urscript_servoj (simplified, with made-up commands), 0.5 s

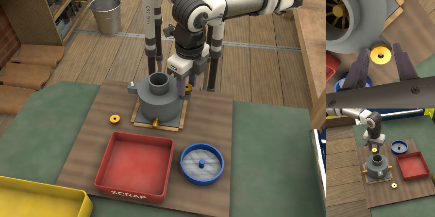R joints -61 104 73 112 70 99 74, 670 17 128, 0 0 -100, -79 61 0, 38. Torso joints 500. Camera 1198 7 665, -64 -7 -77, -7 100 -3
servoj([-1.0629, 1.8227, 1.2825, 1.9461, 1.2236, 1.7329, 1.2832])
rq_move(167)
set_torso([0.500])

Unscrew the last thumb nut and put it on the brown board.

servoj([-1.0625, 1.8111, 1.2738, 1.9487, 1.2313, 1.7396, 2.3661])
